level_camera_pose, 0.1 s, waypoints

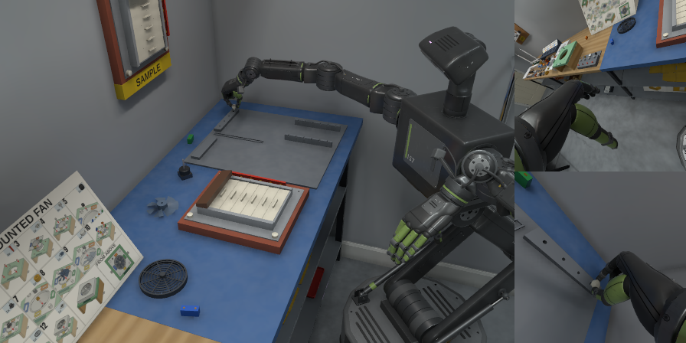R -127 887 1804, 8 95 29, -94 -3 33, 5, tips 15 32 124, 16 60 125, 6 44 65, -10 40 57, -21 41 52. L 325 744 786, 0 100 0, 95 0 32, 96, tips 15 12 123, 21 -106 124, 4 -106 125, -13 -107 122, -28 -104 102. Base. Camera 1744, -2 56 83, 100 3 0
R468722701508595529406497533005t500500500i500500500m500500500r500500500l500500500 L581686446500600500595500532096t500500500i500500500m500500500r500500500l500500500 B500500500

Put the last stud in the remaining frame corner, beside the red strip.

R476717681501595530401498512000t501510497i502489497m500500498r499502499 L582686446500600500595500532096
